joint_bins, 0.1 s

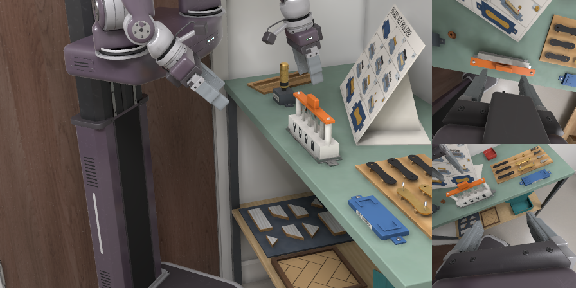R joints 40 -5 46 134 100 44 10, 326 -212 229, 58 40 -71, 54 -84 -3, 94. L joints -25 33 4 115 150 -27 -83, 429 72 197, 16 17 -97, 71 -71 -1, 71. Torso joints 835. Base. Camera 976 -1381 737, -45 79 -43, 88 48 -4

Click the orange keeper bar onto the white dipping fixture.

128 128 128 128 128 128 128 255 127 123 126 129 132 122 124 192 128 128 128 128
